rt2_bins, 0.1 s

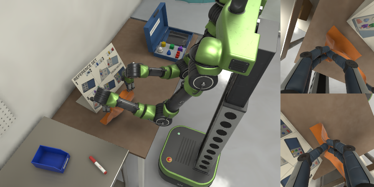R 510 94 188, 1 1 -100, -83 56 0, 0, tips 0 -7 145, 12 5 147, -12 6 147. L 560 292 187, 1 0 -100, 44 -90 0, 0, tips 0 7 144, 12 -2 146, -12 -4 146. Base. Camera 48 952 1363, 25 -57 -78, -92 -40 -1

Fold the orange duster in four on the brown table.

0 115 131 118 128 128 128 255 128 128 128 128 128 128 128 128 128 115 131 118 128 128 128 255 128 128 128 128 128 128 128 128 128 128 128 128
